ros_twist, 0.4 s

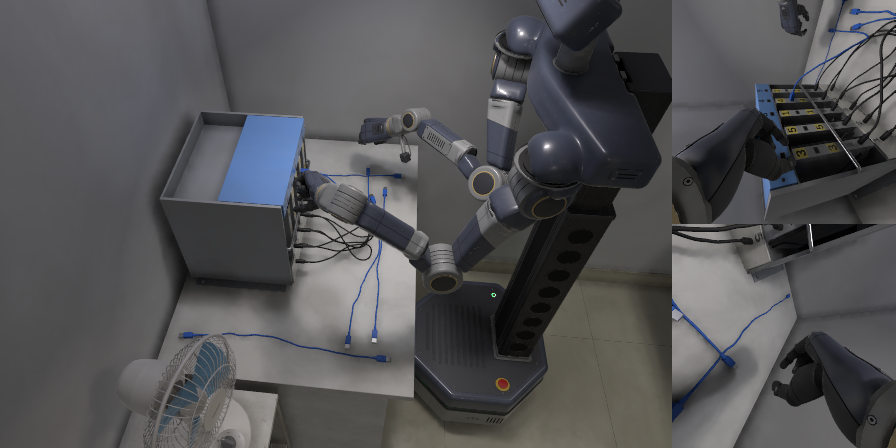R 437 -323 123, 9 -57 -81, 99 13 2, 11, tips 15 28 124, 15 66 125, 6 43 74, -10 40 66, -21 39 60. L 588 119 302, 70 -8 -71, 5 100 -6, 9, tips 15 -30 125, 15 -64 125, 7 -43 74, -10 -41 66, -21 -39 59. Base. Camera 391 948 1234, 8 -63 -77, -99 -11 -2

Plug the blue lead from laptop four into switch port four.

right_twist: {linear: {x: 0.008, y: 0.004, z: -0.016}, angular: {x: 0.01, y: 0.01, z: -0.14}}
right_gripper: {position: 0.011}
right_thumb: {thumb_x: 0.000, thumb_y: 0.000, thumb_z: 0.000}
right_index: {index_x: 0.000, index_y: 0.000, index_z: 0.000}
right_middle: {middle_x: 0.000, middle_y: 0.000, middle_z: 0.000}
right_ring: {ring_x: 0.000, ring_y: 0.000, ring_z: 0.000}
right_little: {little_x: 0.000, little_y: 0.000, little_z: 0.000}
left_twist: {linear: {x: 0.001, y: 0.001, z: 0.000}, angular: {x: 0.00, y: 0.00, z: 0.00}}
left_gripper: {position: 0.009}
left_thumb: {thumb_x: 0.000, thumb_y: 0.000, thumb_z: 0.000}
left_index: {index_x: 0.000, index_y: 0.000, index_z: 0.000}
left_middle: {middle_x: 0.000, middle_y: 0.000, middle_z: 0.000}
left_ring: {ring_x: 0.000, ring_y: 0.000, ring_z: 0.000}
left_little: {little_x: 0.000, little_y: 0.000, little_z: 0.000}
cmd_vel: {linear: {x: 0.000, y: 0.000}, angular: {z: 0.000}}
